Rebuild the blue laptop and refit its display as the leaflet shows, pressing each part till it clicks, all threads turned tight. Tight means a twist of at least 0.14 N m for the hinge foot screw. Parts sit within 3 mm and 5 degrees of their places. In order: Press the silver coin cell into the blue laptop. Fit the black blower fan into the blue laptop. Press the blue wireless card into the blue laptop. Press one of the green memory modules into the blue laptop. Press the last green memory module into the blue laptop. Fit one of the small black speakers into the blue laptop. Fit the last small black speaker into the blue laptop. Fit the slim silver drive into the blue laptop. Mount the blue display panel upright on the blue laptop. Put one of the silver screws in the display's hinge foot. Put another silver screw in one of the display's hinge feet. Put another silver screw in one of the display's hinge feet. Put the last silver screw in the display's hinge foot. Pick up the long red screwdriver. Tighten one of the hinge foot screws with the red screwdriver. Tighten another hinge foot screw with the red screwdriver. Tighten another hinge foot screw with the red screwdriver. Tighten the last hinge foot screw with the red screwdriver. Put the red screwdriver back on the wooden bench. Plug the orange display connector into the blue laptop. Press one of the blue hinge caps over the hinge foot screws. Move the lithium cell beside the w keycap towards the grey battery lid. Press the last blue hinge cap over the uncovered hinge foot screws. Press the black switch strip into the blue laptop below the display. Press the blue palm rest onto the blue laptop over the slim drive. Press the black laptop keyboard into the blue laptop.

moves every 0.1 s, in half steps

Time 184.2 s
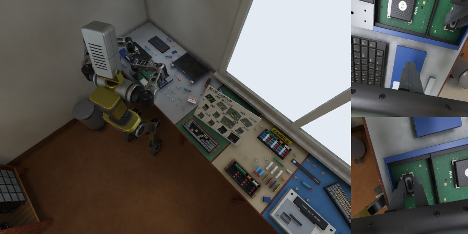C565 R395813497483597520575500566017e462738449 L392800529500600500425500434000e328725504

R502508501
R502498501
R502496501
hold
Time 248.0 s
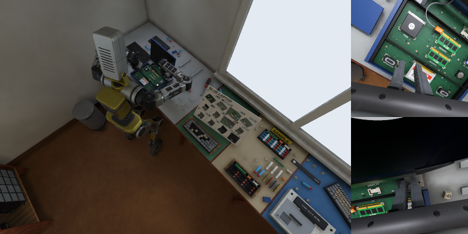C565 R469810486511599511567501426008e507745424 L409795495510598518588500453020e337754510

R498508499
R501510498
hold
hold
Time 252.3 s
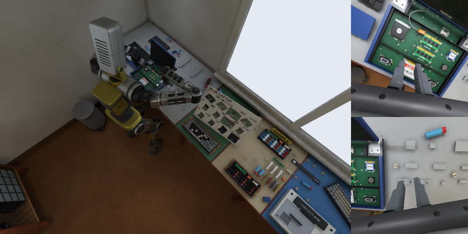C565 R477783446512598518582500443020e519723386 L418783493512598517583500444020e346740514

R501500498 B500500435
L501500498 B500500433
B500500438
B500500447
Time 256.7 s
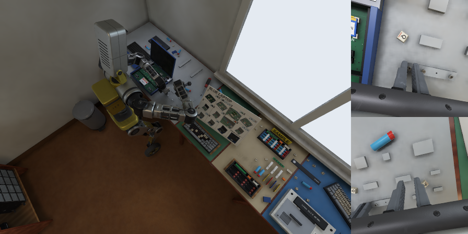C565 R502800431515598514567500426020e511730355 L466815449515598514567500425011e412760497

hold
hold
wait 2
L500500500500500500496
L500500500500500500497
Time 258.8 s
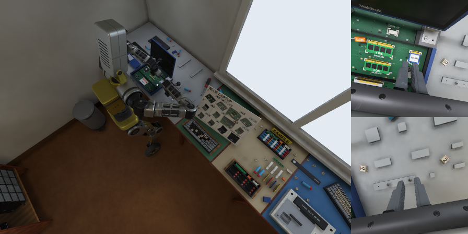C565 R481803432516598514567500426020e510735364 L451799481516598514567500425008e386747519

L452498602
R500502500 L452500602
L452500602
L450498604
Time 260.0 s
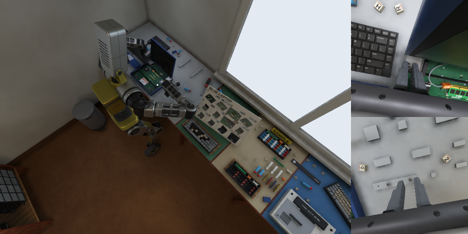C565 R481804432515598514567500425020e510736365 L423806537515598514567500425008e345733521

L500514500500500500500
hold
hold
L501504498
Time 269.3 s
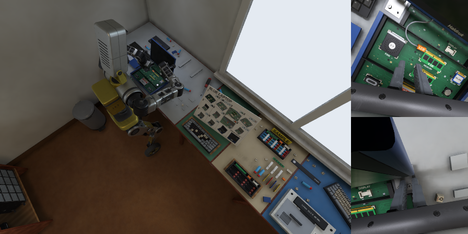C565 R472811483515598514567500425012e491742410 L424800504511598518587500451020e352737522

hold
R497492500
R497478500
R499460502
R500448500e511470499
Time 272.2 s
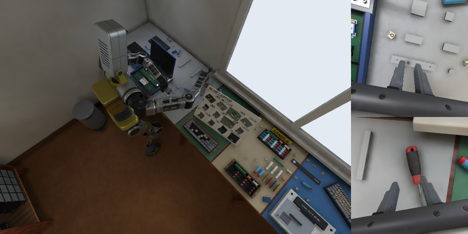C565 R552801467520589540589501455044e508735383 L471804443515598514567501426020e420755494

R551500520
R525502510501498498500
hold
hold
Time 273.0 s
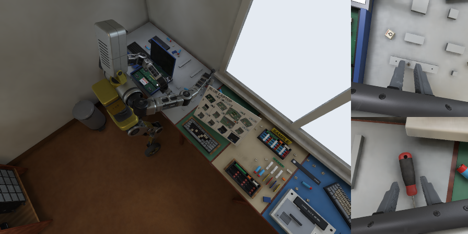C565 R558808470521588542589500455044e504740391 L471810444515598514567501426020e419757493

R496552499500504500500 L502538501
R498540499 L500526500
R500528500 L500518500
R500512500 L500510500
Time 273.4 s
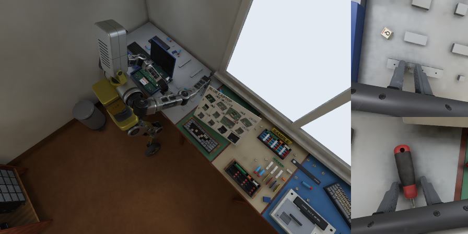C565 R557816470522588542589500454044e501744394 L471815444515598514567500426020e418760492

hold
R500500500
hold
R500500500500500500460
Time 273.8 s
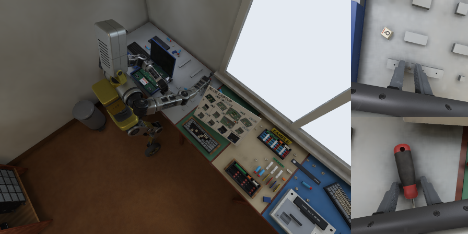C565 R557816470522588542589500454038e501745395 L471815444515598514567500426020e417760492

R500500500500500500460
R500500500500500500471
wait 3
L500500500500500500497
L500500500500500500496
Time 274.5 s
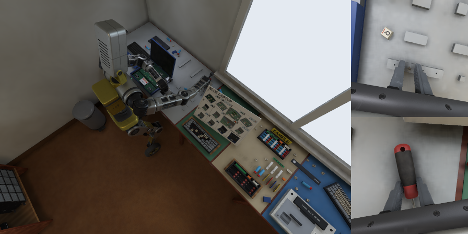C565 R557816470522588542589500454028e501745395 L471815444515598514567500426017e417760492

hold
L500500500500500500497
hold
L500500500500500500497
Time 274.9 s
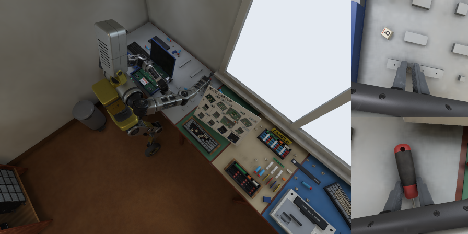C565 R557816470522588542589500454028e501745395 L471815444515598514567500426013e417760492

hold
L500500500500500500497
hold
hold
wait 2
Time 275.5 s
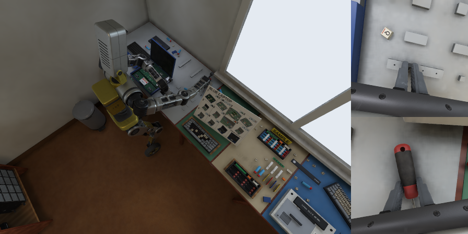C565 R557816470522588542589500454028e501745395 L471815444515598514567500426008e417760492

R500480500 L500482500
R500458500 L499460502
R501432498e527458470 L498438506e509472515
R500416500e527448470 L492430517e504466524
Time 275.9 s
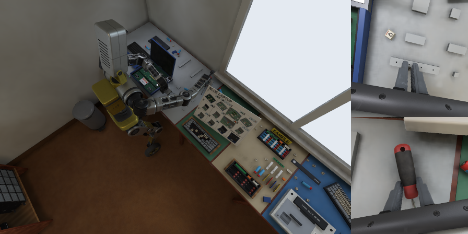C565 R557810470522588542589500454028e504740391 L471809444515598514567500426008e418757494

R500404500e522446472 L477444548
R500404500e517450475 L462468580
R499414502 L451486599
R499434502 L449494602499500502500
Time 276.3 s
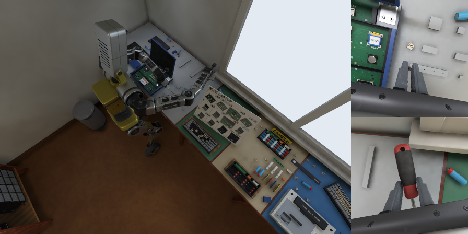C565 R557788470522588542589500453028e508729386 L463799459516598514567500426008e409752506

R500462500 L450498604
L450500604
L449500605500500500500e397470549
R500500500 L449500605e398464541
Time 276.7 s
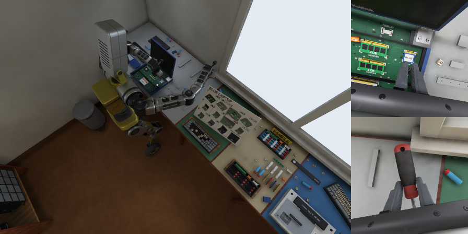C565 R557783470522588542589500454028e509727385 L452799481515598513567500426008e387747519

L449498605
L450498604
L450498604
L449500605
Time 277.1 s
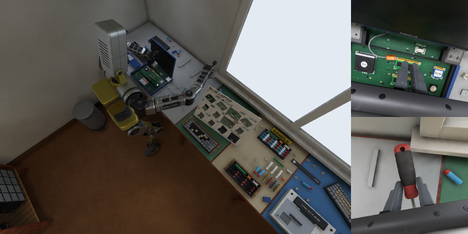C565 R557783470522588542589500454028e509727385 L443798501516598513567500426008e366740523

L448500604
L449500602
L453506598
L457514589
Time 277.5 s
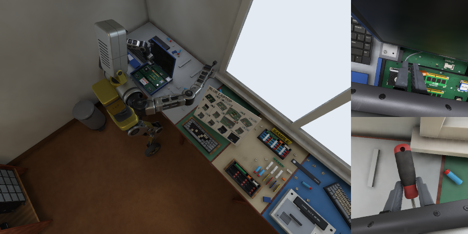C565 R557783470522588542589500454028e509727385 L432798523516598513567500426008e351734522

L472534557
L488546524
L498534503e507504501
L501512498
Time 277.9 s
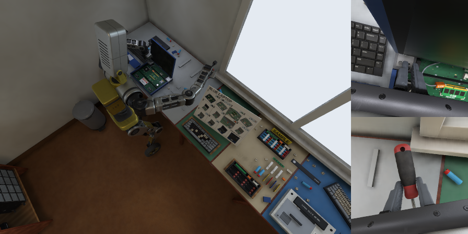C565 R557784470522588542589500454028e509727385 L427806533515598513567500426008e348734522

hold
L500500500
hold
L500506500
L500510500502502501500
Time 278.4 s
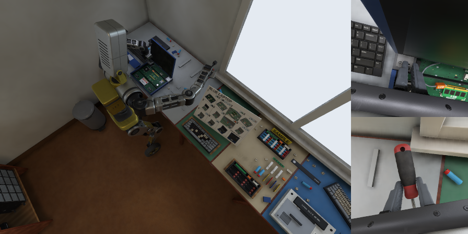C565 R557784470522588542589500454028e509727385 L427806533515598514567500426008e349734522

L501512498
L501512498
L502512501
L502510504
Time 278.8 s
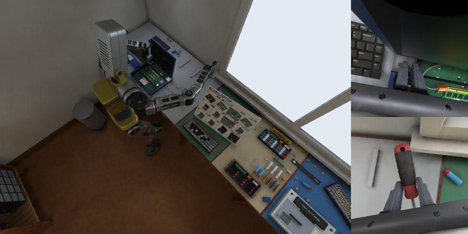C565 R557783470522588542589500454028e509727385 L427809533515598514566501425008e350735522

L503508502
L500506500
L498506499
L500508500
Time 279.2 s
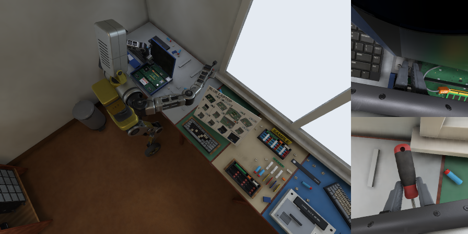C565 R557783470522588542589500454028e509727385 L427810533515598514566501425008e350736522

L500506500
hold
hold
L500504500498500499504
hold
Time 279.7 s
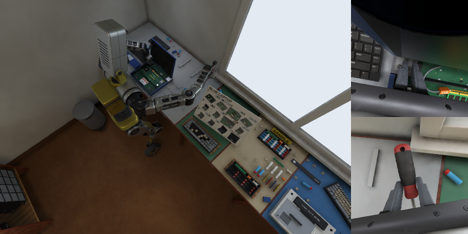C565 R557783470522588542589500454028e509727385 L427811533515598514566501425008e350736522

L503504500500500500500
hold
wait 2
L500494500
L501480498
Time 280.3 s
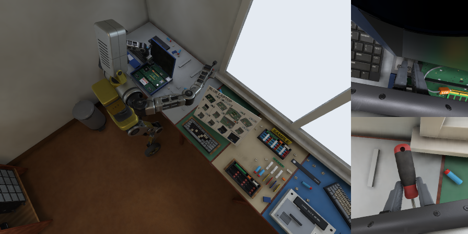C565 R557784470522588542589500454028e509727385 L427811533515598514566500425010e350736522

L501460498
L503440500
L502446501
L499468504
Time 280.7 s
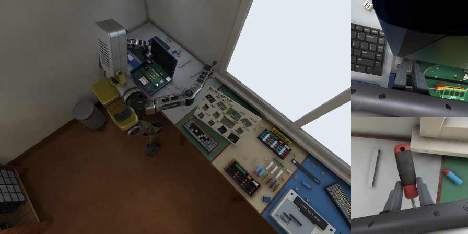C565 R557783470522588542589500454028e509727385 L428802533515598514566501425012e349733522

hold
hold
hold
hold
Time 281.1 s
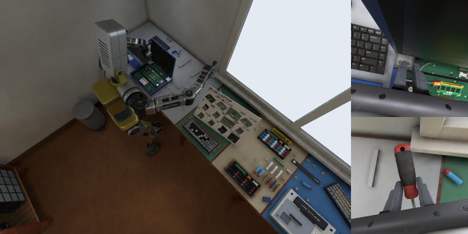C565 R557783470522588542589500454028e509727385 L427801533515598514566500425012e348733522

hold
L498522499496500505488
L498538499492500507500
L498530499493500505500
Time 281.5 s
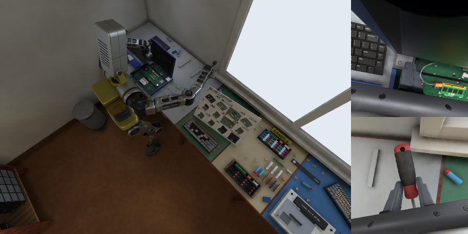C565 R557784470522588542589500454028e509727385 L427805533513599511566500425000e350735522

L500512500
L500508500
L500514500
L500516500
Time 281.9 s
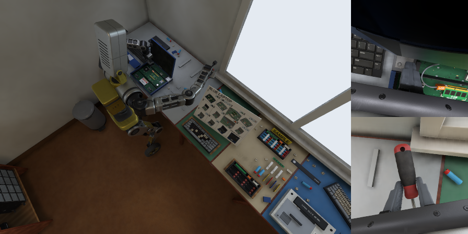C565 R557783470522588542589500454028e509727385 L427808533512599510566500425000e351736522

L500512500
L500508500
L500506500
L500506500
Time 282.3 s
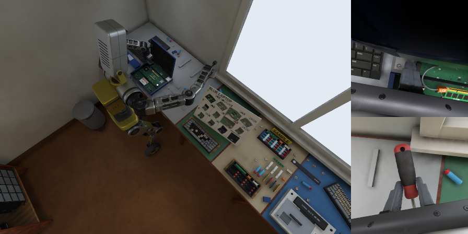C565 R557783470522588542589500454028e509727385 L427810533512599510566500425000e351736522

hold
L501508498
L501506498
L501498498
L501490498500500500514
L502480501
L499472502
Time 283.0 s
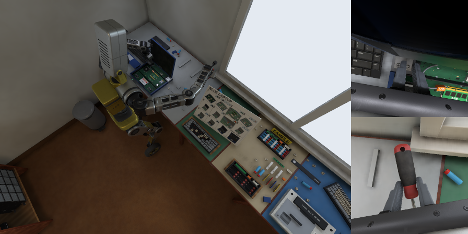C565 R557784470522588542589500454028e509727385 L427808533512599511566500425014e351736522

L500466500
L500464500
L500476500
hold
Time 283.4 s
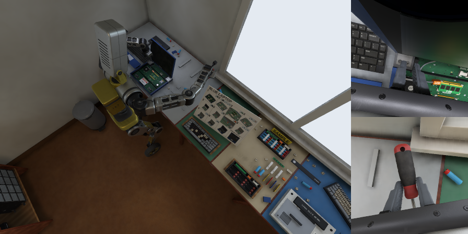C565 R557783470522588542589500454028e509727385 L427801533512599511566500425014e350734522

hold
hold
R474496494505490497500 L500496487496492505536
R443492485512480494500 L501490473491482508500
R415490475518470494500 L502480456487474513500
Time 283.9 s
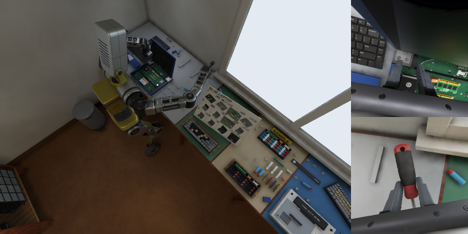C565 R554783469521587545591499458028e510727377 L427801532509599509569500428029e351734522

R396488473521464493500e508502397 L501476444483466515500e528496507
R384488472522462495500e502500404 L502472430478456515500
R380486474522460497500 L503468423473450517500
R377486481524458499500 L508460419469448516500
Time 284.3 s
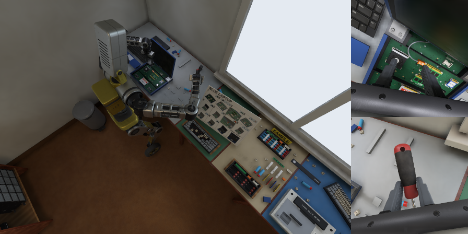C565 R532780463512578562598499482028e511728357 L428795519498600496587499450050e358734524

R377486491524458499500 L513454423467446512500
R375486505526458500500 L518448430467446509500
R374488514524460502500 L524442435467448507500
R374488520523460506500 L531436443465446503500
